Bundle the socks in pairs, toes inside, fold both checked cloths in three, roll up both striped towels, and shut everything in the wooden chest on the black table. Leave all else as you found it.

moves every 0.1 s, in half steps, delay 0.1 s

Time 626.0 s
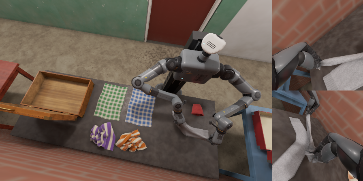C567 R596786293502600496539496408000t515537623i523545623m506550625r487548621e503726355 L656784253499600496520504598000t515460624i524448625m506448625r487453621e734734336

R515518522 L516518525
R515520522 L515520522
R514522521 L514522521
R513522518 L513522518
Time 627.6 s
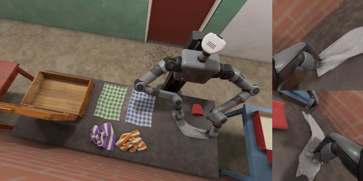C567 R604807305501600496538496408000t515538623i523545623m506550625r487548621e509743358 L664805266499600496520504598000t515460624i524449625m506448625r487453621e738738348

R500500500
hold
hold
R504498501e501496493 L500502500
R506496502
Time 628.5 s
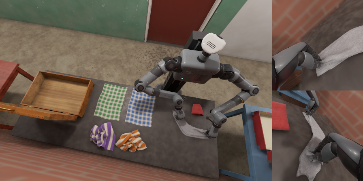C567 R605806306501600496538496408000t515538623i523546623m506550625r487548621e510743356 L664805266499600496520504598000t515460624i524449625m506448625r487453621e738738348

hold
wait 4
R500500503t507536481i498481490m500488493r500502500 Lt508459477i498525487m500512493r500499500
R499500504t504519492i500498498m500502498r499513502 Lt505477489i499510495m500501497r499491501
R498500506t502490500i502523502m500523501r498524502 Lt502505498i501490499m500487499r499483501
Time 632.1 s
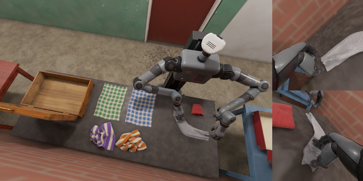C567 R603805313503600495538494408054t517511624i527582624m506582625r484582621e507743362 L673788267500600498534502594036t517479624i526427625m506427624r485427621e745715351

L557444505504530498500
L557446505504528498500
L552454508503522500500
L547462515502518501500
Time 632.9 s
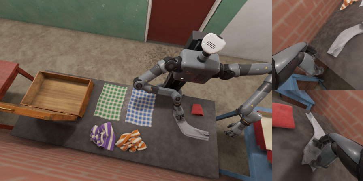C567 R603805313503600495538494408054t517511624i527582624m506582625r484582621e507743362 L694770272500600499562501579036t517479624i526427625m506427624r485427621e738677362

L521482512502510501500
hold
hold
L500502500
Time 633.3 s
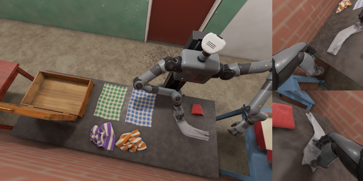C567 R603805313503600494538494408054t517511624i527582624m506582625r484582621e507743362 L697768273500600499565501576036t517479624i526427625m506427624r485427621e738675364

hold
R500502500
R501504498
hold
hold
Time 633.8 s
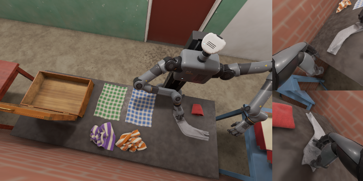C567 R604806313503600494538494408054t517511624i527582624m506582625r484582621e507743362 L697768273500600499565501576036t517479624i526427625m506427624r485427621e738675364

hold
R500506500
R500512500
R500514500
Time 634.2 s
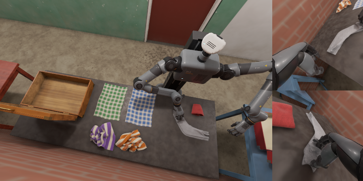C567 R603807313502600495538494408054t517511624i527582624m506582625r484582621e507744362 L697768273500600499565501576036t517479624i526427625m506427624r485427621e738675364

R500512500
R500508500
hold
hold
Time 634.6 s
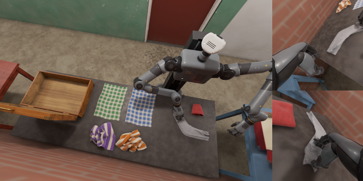C567 R604808313503600495538494408055t516511624i527582624m506582625r484582621e507744362 L697768273500600499565501576036t517479624i526427625m506427624r485427621e738675364

Rt501503500i500497500m500497500r500497500
R500506497t501505500i500495500m500495500r500495500
R501506496m500495500
R501506493i500495500m500495500r500495500
R501506493t500505500i500495500m500495500r500495500
R501506493i500495500m500495500r500495500
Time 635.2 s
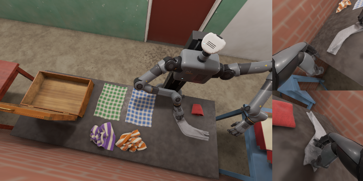C567 R604808312503600495538494408047t516513624i526576625m506576625r485577621e508745361 L697768273500600499565501576036t517479624i526427625m506427624r485427621e738675364

R499506494t500505500i500496500m500495500r500495500
R499506494t501505500i500496500m500495500r500495500
R499506494t501505500i500496500m500495500r500495500e502498494
R501506493t501505500i500496500m500495500r500495500
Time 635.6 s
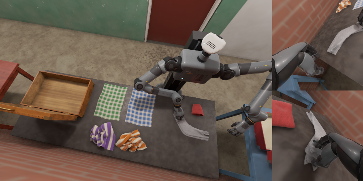C567 R605808311503600495538494408039t516516624i526571625m506570625r485570621e508744360 L697768273500600499565501576036t517479624i526427625m506427624r485427621e738675364

R501506493t500506500i500496500m500495500r500495500
R499506494i500496500m500495500r500495500
R501506496t500506500i500496500m500495500r500495500
R501506496t500506500i500496500m500494500r500495500
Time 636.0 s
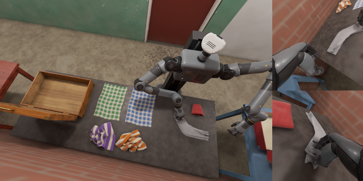C567 R605808310503600495538494408029t516520624i525566625m506565625r486564621e509744359 L697768273500600499565501576036t517479624i526427625m506427624r485427621e738675364

R499506494t501506500i500496500m500494500r500495500
R499506494t501506500i500496500m500494500r500495500
R499506494t501506500i500496500m500494500r500494500
R499506494t500506500i500496500m500494500r500494500
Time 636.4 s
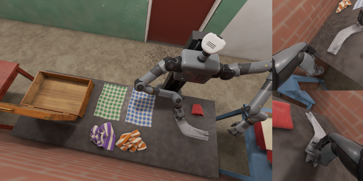C567 R605808309503600494538494408018t517526624i525561624m506559625r486558621e509744359 L697768273500600499565501576036t517479624i526427625m506427624r485427621e738675364

R499506494t500506500i500496500m500494500r501494500
R501504496t500506499i500496500m500494499r501494500
Rt500506499i500496500m500494499r501494500
Rt500506499i500496500m500494499
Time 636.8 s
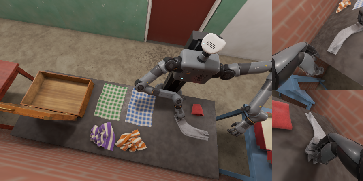C567 R606808308503600494538494408007t517532624i524556624m506553625r487551621e510745358 L697768273500600499565501576036t517479624i526427625m506427624r485427621e738675364

R497506500t500505500i500495500m500499500
Rt500501500i500495500
Ri499494499
Rt500505499i500496499m500499499
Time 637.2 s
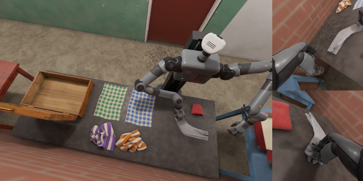C567 R606808308503600494538493408005t517532624i524553626m506552625r487548621e510745358 L697768273500600499565501576036t517479624i526427625m506427624r485427621e738675364

Rt502521494i499490496m500494498
Rt504535485i499482491m500490495
Rt506544477i498476487m500487493
Rm500486493
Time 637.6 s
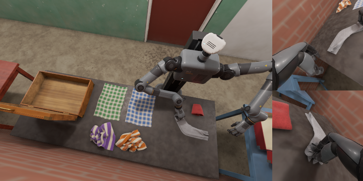C567 R606808308503600494538493408001t516534624i524552625m506552625r487548621e510745358 L697768273500600499565501576036t517479624i526427625m506427624r485427621e738675364

hold
Ri498475487m500486492
R497504500502500501500t507543477m500485492
R500494497509500505500i498474487
R501482493519500508500
R504474488524500509500
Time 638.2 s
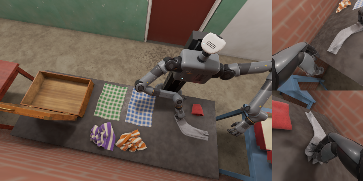C567 R606806307500600501538501408001t517535624i524552625m506552625r487548621e511743355 L697768273500600499565501576036t517479624i526427625m506427624r485427621e738675364

R506470487523500510500i498473486
R507472485523500510500
R509472482523500510500
R510476477522500507500
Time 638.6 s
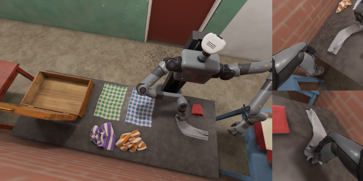C567 R607800304493598517537519409000t516535624i524552625m506551625r487548621e515737345 L697768273500600499565501576036t517479624i526427625m506427624r485427621e738675364

R511478473522500507500m500484492e530470452
R511482473523498510500
R514484473523498510500t507544476
R512490472524500509500
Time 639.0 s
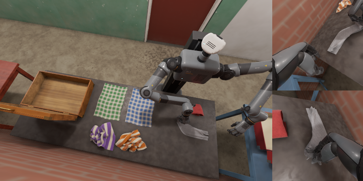C567 R609796299486593533536536414000t516535624i524552625m506551626r487548621e522732335 L697768273500600499565501576036t517479624i526427625m506427624r485427621e738675364

R512494472524500509500
R511500473521500509500
R511504473521500509500
R511510476521500509500
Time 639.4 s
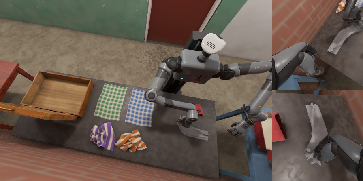C567 R611796293480585549532553421000t516535624i524551625m506551626r487548621e531730328 L697768273500600499565501576036t517479624i526427625m506427624r485427621e738675364

R509514479521500509500
R506518482521500509500
R507520485521500509500
R505524491522500507500
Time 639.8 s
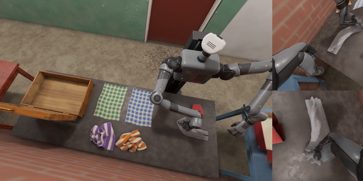C567 R613799290475574562528567431000t516535624i524551625m506550626r487548621e542731323 L697768273500600499565501576036t517479624i526427625m506427624r485427621e738675364

R503526492519500508500
R507518485508500503500
R510510477494500498500
R510506475484500495500
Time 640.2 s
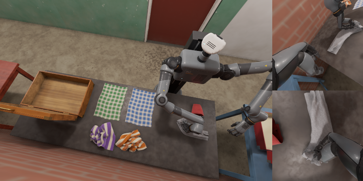C567 R614803286473570567526572436000t516535624i524551625m506550626r487548621e548732322 L697768273500600499565501576036t517479624i526427625m506427624r485427621e738675364

R508508481482500494500
R503506490
hold
hold
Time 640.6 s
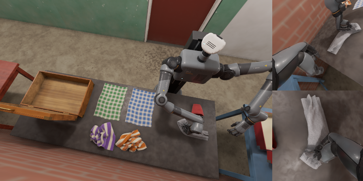C567 R616804284475575561529566430000t516535624i524551625m506550626r487548621e548733322 L697768273500600499565501576036t517479624i526427625m506427624r485427621e738675364

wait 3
Rt506540480i498477489m500488493r500501500
Rt503522491i499492496m500499497r499508500
Rt501500498i501510499m500512498r499516500
Rt501491500i501516500m500515500r498517500
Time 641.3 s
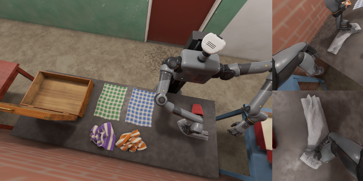C567 R616804284475575561529566430002t516536623i524554625m506555625r487555621e547733322 L697768273500600499565501576036t517479624i526427625m506427624r485427621e738675364

Rt501489500i502517499m500515499
Rt501489500r499507500
Rt500496500i500504500m500504500
Ri500499500
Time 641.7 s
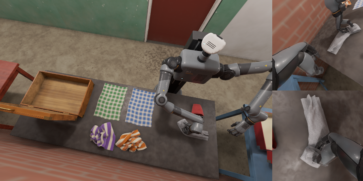C567 R616804284475575561528566430027t517525623i526569625m506567624r486568621e547733322 L697768273500600499565501576036t517479624i526427625m506427624r485427621e738675364

Rt500501500
Rt500501500
hold
R500500500
Rm500502501
R501496496498500499500
R504490488494500498500
R506484482494500498500
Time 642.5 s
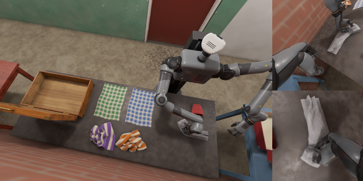C567 R616803282476577559529564429027t517526623i525568624m506569625r486568621e547732322 L697768273500600499565501576036t517479624i526427625m506427624r485427621e738675364

R508482481494500498500m500499500
R507480485488500496500
R502476494481500492500
R498470503477500490500e456486511
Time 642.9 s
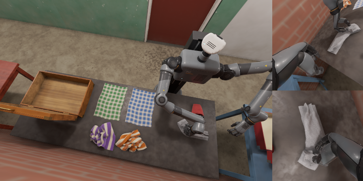C567 R618799279478582552531557424026t517526623i525568624m506568625r486568621e545731322 L697768273500600500565501576036t517479624i526427625m506427624r485427621e738675364

R496468505475500490500
R498470503473500489500
R499472504473500489500
R494476511475500490500
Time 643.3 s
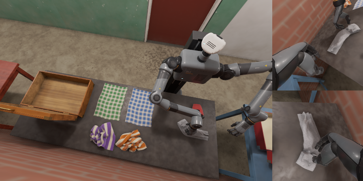C567 R617793279485593535535538414026t517526623i525568624m506568625r486568621e535729325 L697768273500600500565501576036t517479624i526427625m506427624r485427621e738675364

R490482523473500489500
R486486530473500489500
R484488533472500488500
R485488532472502488500
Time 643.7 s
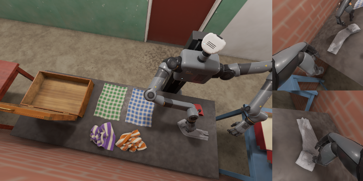C567 R615789284493599515538516409026t517526623i525568624m506568625r486568621e524731333 L697768273500600500565501576036t517479624i526427625m506427624r485427621e738675364

R487490533473502489500
R489492527479500491500
R494496513
hold
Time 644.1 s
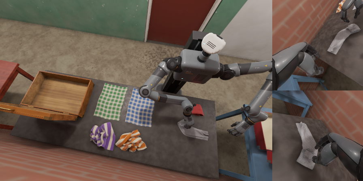C567 R613787289500600500538500408026t517526623i525568624m506568625r486568621e517734340 L697768273500600499565501576036t517479624i526427625m506427624r485427621e738675364

R501502498500500500500
hold
hold
R496510505494498498500t500494500i501506500m500506499r499506500
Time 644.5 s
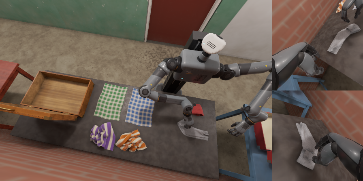C567 R613788289500600500538500408026t517526623i525568624m506568625r486568621e517734340 L697768273500600499565501576036t517479624i526427625m506427624r485427621e738675364

R493522509488496496500t500491500i501509500m500509499r499509500e485512522
R493526512485496493500
R493526512485496493500m500505500
R493526512485496493500
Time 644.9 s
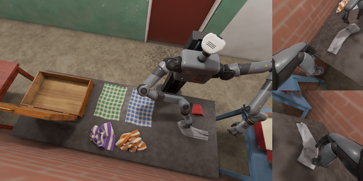C567 R612793291504599490541489409043t517517623i526577624m506576624r485577621e514738346 L697768273500600500565501576036t517479624i526427625m506427624r485427621e738675364

R493526512485496493500
R493526512487496494500
R493526512488496493500
R494516508
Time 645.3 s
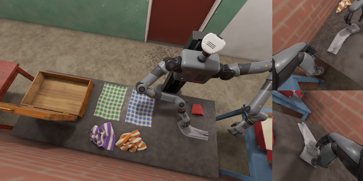C567 R611798293510598480543478412044t517517623i526577624m506577624r485577621e511743354 L697768273500600499565501576036t517479624i526427625m506427624r485427621e738675364

hold
R500500500
hold
hold
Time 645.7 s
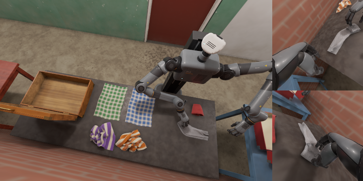C567 R611799294510597480543477413044t517517623i526577624m506577624r485577621e511744355 L697768273500600499565501576036t517479624i526427625m506427624r485427621e738675364

R500506500
R500512500
R500516500
R500516500
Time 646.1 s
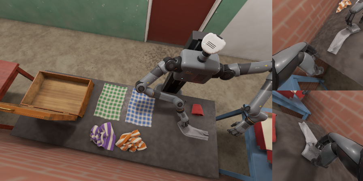C567 R611801294510597480543477413044t517517623i526577624m506577624r485577621e511745355 L697768273500600499565501576036t517479624i526427625m506427624r485427621e738675364

R500516500
R500516500
R500516500
R500516500e503504500
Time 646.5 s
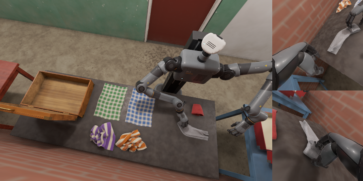C567 R611804294510597480543477413044t517517623i526577624m506577624r485577621e512747356 L697768273500600499565501576036t517479624i526427625m506427624r485427621e738675364

R500516500e503504500
R500514500497500500500e503504502
R500510500e503504502
R500506500500500500500e502502501
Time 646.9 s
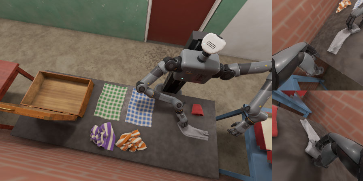C567 R611807294510597478543476413044t517517623i526577624m506577624r485577621e513747356 L697768273500600499565501576036t517479624i526427625m506427624r485427621e738675364

Re500504500
hold
Rt500499501
Rt500502501i500498500m500498500r500497500
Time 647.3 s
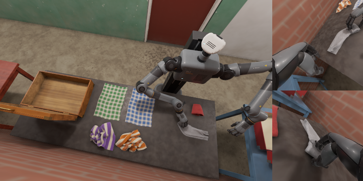C567 R611807294510597479543477413044t517517623i526577624m506577624r485577621e513747356 L697768273500600499565501576036t517479624i526427625m506427624r485427621e738675364

R500504497498500499500t500504500i500496500m500496500r500494500
R499506494494500498500t500505500i500496500m500496500
R501506493492500497500i500496500m500496500r501494500
R502506494492500497500t500504500i500496500m500496500r501494500
R502506494491502495500t500503500i500496500m500496500r501494500
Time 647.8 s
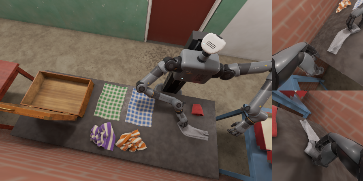C567 R611807293512596476543473414035t516521623i526572624m506573624r485570621e513749357 L697768273500600499565501576036t517479624i526427625m506427624r485427621e738675364

R501506493489502494500t500503500i500496500m500496500r501494500
R501506493488500496500t500503500i500496500m500496500r501494500
R501506493487500494500t500503500i500496500m500496500r501494500
R501506493485500493500t500503500i500496500m500496500r501494499
